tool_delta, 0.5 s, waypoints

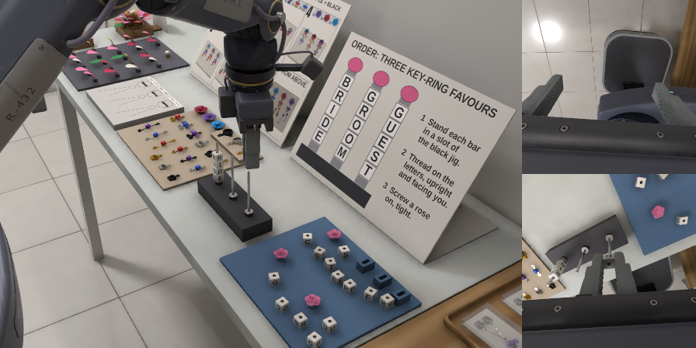R -13 478 756, 0 100 0, 16 0 -99, 13. L -341 385 802, 0 100 0, 42 0 -91, 110. Base. Camera 615, 0 56 83, 100 0 0

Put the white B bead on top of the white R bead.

R459409490501500449494 L500500500
